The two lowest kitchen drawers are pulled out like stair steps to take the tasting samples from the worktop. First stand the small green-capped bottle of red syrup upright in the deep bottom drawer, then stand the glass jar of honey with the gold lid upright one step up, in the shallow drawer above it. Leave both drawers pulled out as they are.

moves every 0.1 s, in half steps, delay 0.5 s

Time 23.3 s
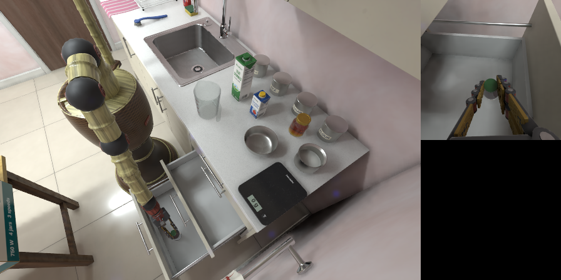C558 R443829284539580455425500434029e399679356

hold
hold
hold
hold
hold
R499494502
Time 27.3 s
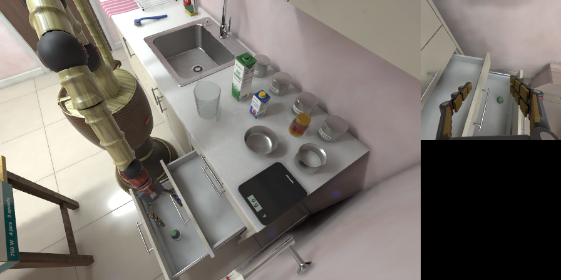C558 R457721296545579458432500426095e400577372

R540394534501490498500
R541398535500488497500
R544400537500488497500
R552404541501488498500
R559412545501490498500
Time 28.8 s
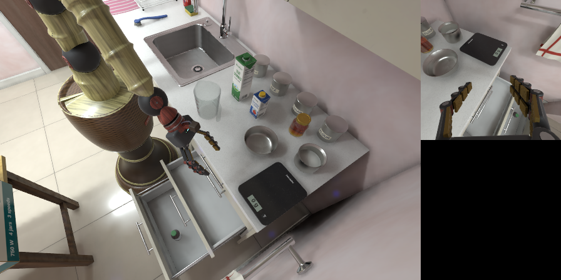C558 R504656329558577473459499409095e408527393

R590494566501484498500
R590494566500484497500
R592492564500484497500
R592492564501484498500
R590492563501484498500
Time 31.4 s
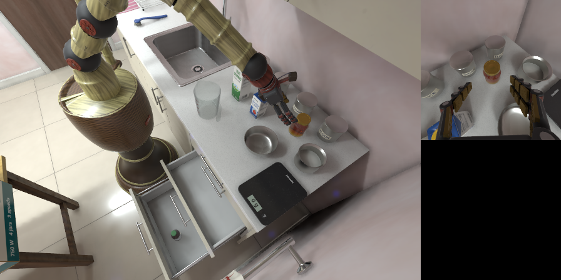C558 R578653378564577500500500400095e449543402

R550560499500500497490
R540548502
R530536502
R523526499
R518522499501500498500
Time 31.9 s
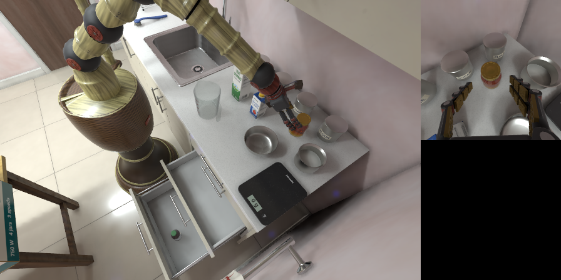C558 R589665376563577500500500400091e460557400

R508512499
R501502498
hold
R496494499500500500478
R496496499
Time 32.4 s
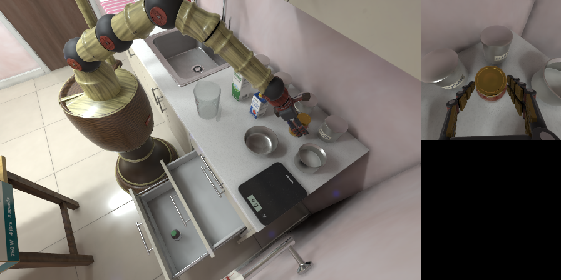C558 R599677377564577500500500400081e468569399

hold
hold
hold
hold
hold
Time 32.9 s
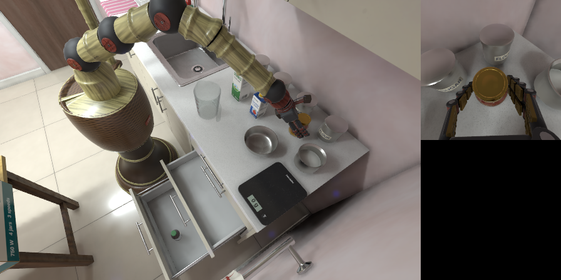C558 R600678377564577500500500400081e469570399

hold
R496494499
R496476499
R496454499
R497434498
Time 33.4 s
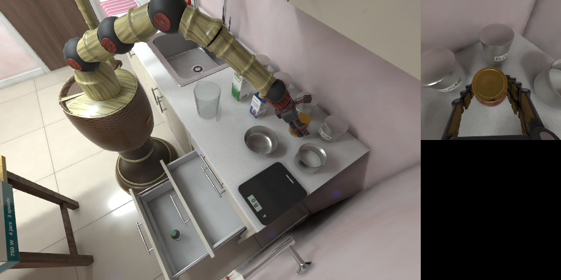C558 R600678376564577500500500400068e469570399

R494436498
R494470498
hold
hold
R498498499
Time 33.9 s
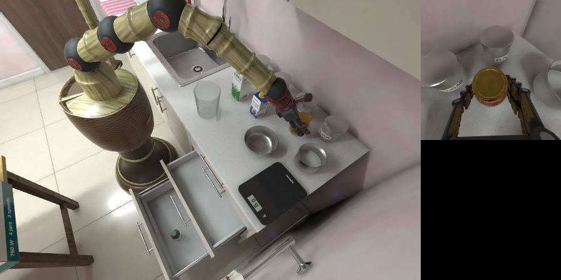C558 R600673377564577500500500400070e466566400

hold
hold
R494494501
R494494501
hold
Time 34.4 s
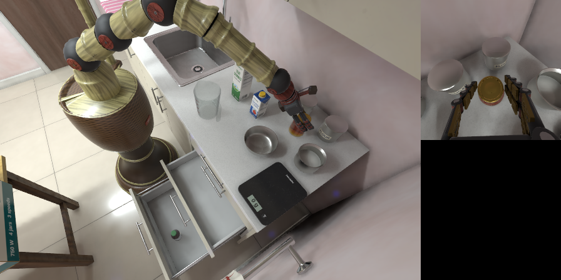C558 R600667376564577500500500400070e466564400

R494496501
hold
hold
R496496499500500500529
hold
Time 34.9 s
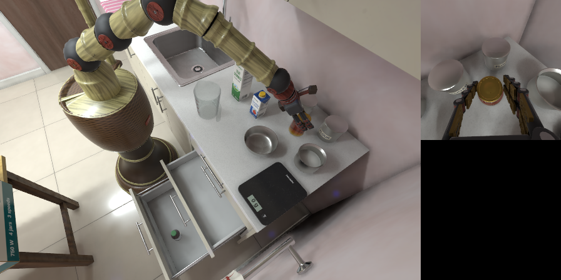C558 R600667377564577500500500400063e465564400

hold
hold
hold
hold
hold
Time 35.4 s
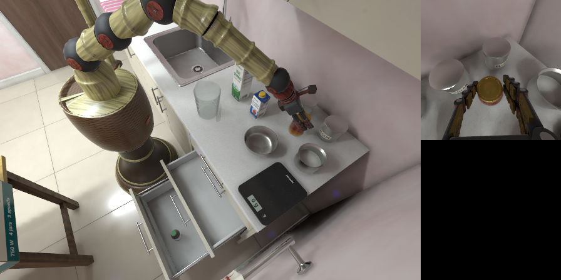C558 R599666377564577500500500400063e465563400

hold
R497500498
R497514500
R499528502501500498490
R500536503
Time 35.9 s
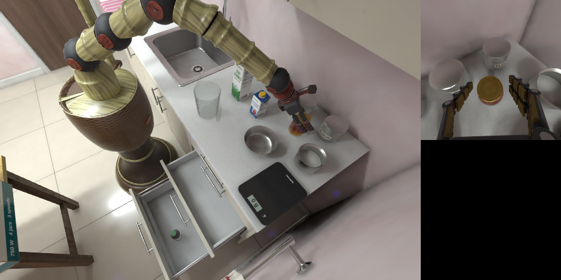C558 R599666377564577500500500400092e465564400

R499534502
R497532500
R496526499
R494514498
R496502499
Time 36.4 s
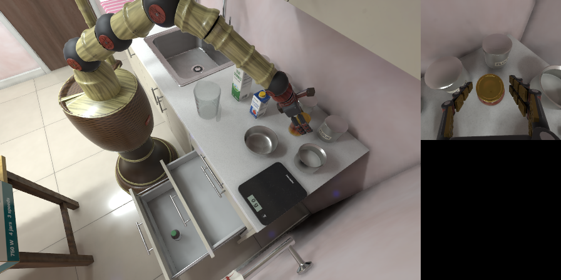C558 R600672377564577500500500400092e467567400

hold
R496496499500500500478
hold
hold
hold
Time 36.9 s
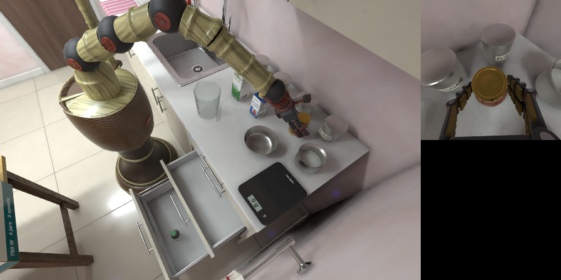C558 R600678377564577500500500400082e469570400

hold
hold
hold
hold
R496494499
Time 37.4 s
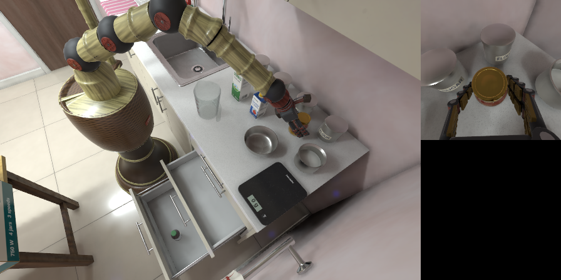C558 R600678377564577500500500400072e469570400

R496476499
R496454499
R497436498
R494434498
R494458498
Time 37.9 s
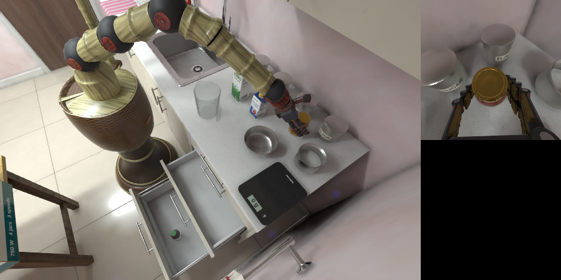C558 R600678377564577500500500400068e469570400

hold
hold
hold
hold
R496490499
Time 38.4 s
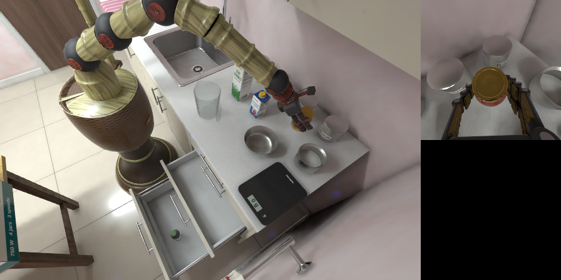C558 R600667377564577500500500400068e465564400

R498490499
hold
hold
hold
hold
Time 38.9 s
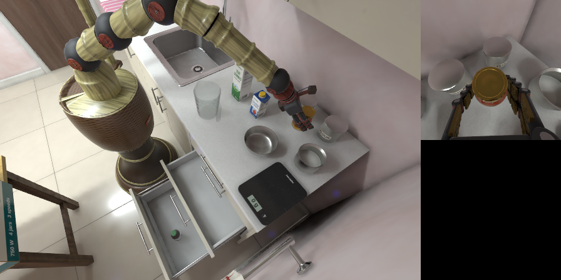C558 R600667377564577500500500400068e465564400

R479480485
R461466469
R441450452
R425450443
R417458437500504500500
R412470433500508500500
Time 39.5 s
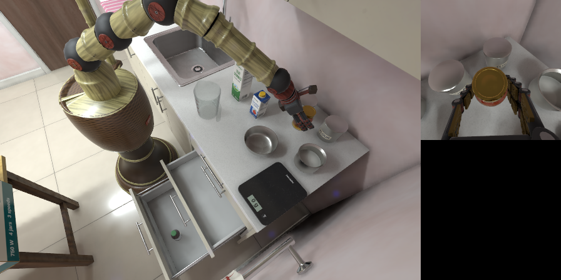C558 R600667377564577500500500400068e465563400

R409482431500510503500
R409492431500512503500
R409496431499512502500
R406498432500512500500
R405496430500512500500
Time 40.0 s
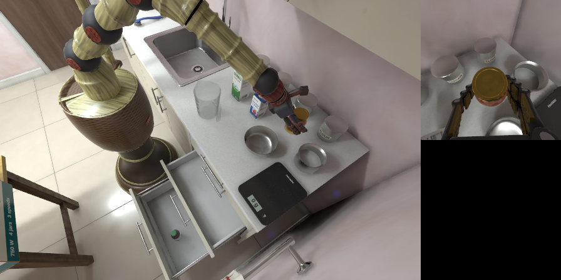C558 R582657363565576498498500400068e451548395

R405498430499512502500
R405498433500512503500
R407498434502512501500
R407498434500512500500
R407498434499514502500
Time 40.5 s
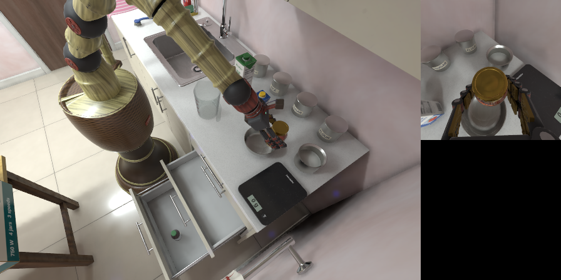C558 R558655345564576492487500401068e438538389

R407496434499514502500
R407498434500512500500
R408500433500512500500
R410504434499512502500
R413516436499514502500
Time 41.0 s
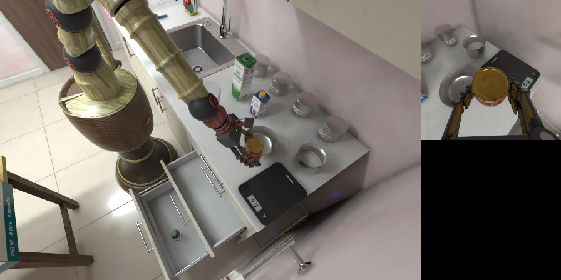C558 R533655327563576485476500403068e425533384

R420534439500516500500
R435558447500514500500
R452580457499510502500
R474596471499508502500
R491602486499506502500
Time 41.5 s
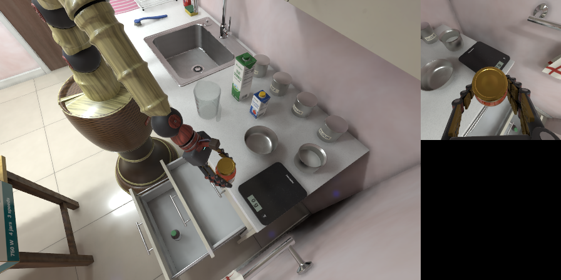C558 R509657309561576478465500406068e414532378

R501606496499506502500
R507606500
R510606500498504499500
R512604501498504499500
R510606503500504500500
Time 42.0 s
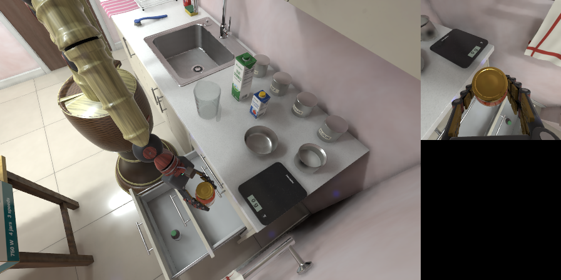C558 R496678296558577472456500410068e416546367

R510606503500504500500
R510606503500504500500
R509604504
R508604506498502499500
R507606508
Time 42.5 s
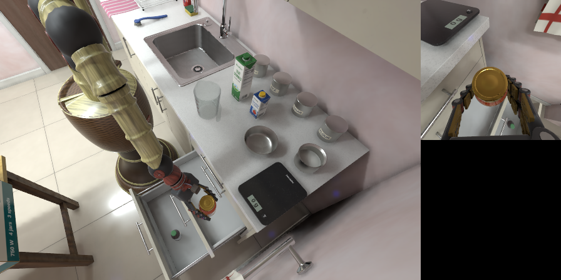C558 R498708294556577470453500412068e423571361

R506606509
R506606512
R509604514
R517602517
R522598521e560586469
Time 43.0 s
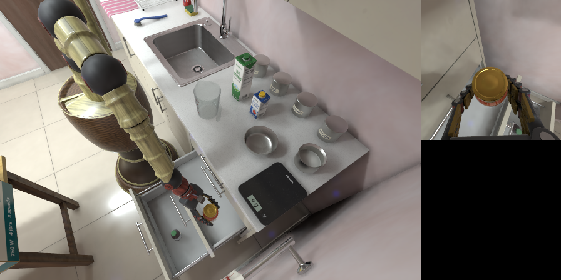C558 R501738294556577468450500413068e428598357

R523592522
R520578520
R516560519
R510534510
R502524507
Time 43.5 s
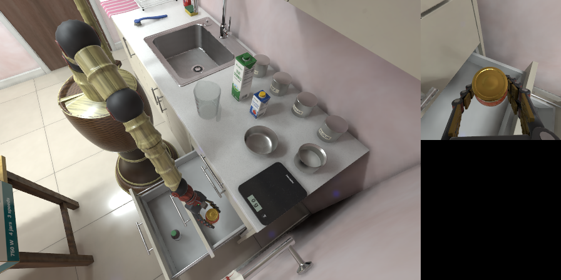C558 R504768296556577468450500413068e435624354

R499512504
hold
R499498504
hold
R499500504500500500517
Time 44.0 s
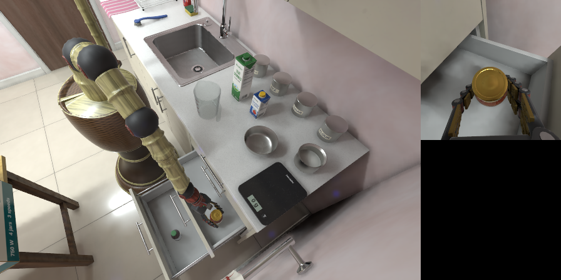C558 R509786298556577468450500413068e439639354

hold
R499498504
hold
hold
hold
hold
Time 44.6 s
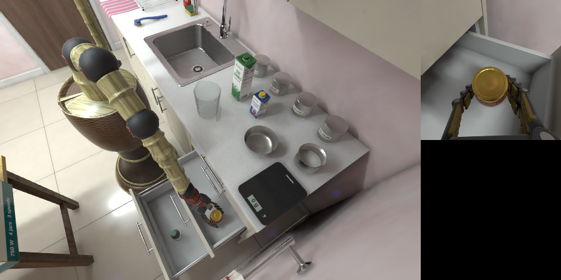C558 R509787299556576468450500413068e439640354

hold
hold
hold
hold
R500496503
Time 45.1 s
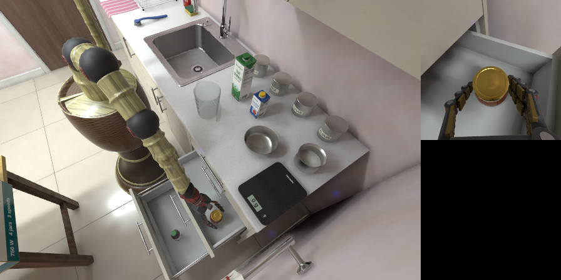C558 R509787299556577468450500413085e439640354

hold
R500496503
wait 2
R488474506
R477448511
R471424513
R463414517
R457408515
R453406513
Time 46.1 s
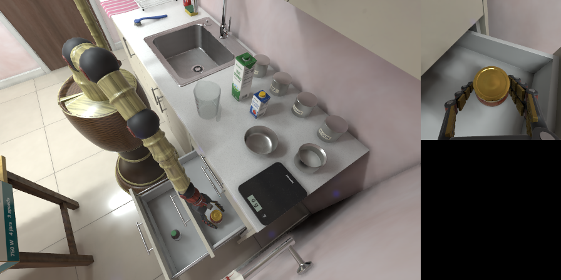C558 R509787299556577468450500413085e439638354

R450402508
R445402504502500501540
R436404500502500501540
R431410496502498504540
R426414493502498504540
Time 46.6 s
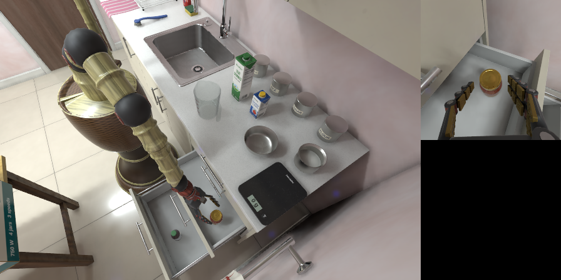C558 R499766303556576468450500413085e434614354

R429418492503500502540
R438430494503500502540
R454446496500500503539
R474470498
hold
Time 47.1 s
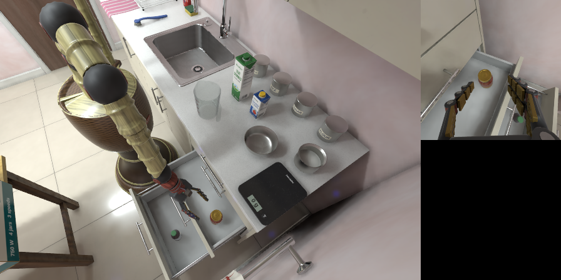C558 R483742303555577468451500413085e422588354

hold
R499496502
hold
hold
hold
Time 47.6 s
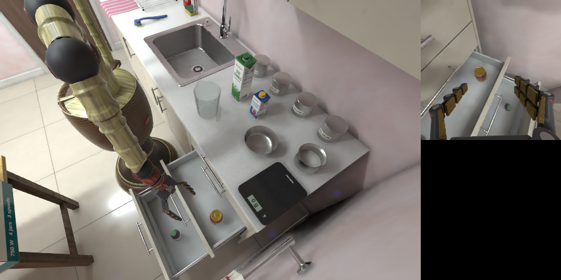C558 R471728302554578469450500413122e415577355

hold
hold
hold
hold
hold
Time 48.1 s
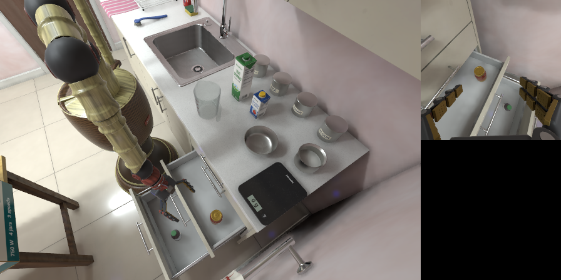C558 R471729302553579469450500413132e415577355

hold
hold
hold
hold
hold
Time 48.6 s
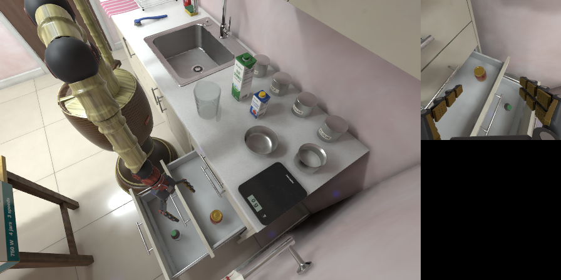C558 R471729302553579469450500413132e415577355

hold
hold
hold
hold
hold
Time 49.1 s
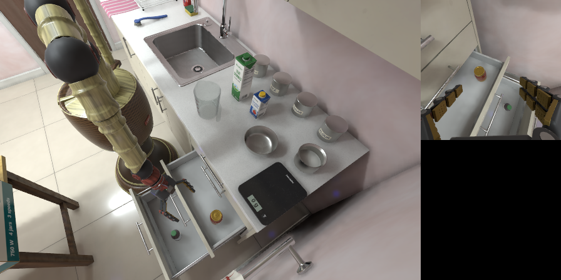C558 R471729302553579469450500413132e415577355

done
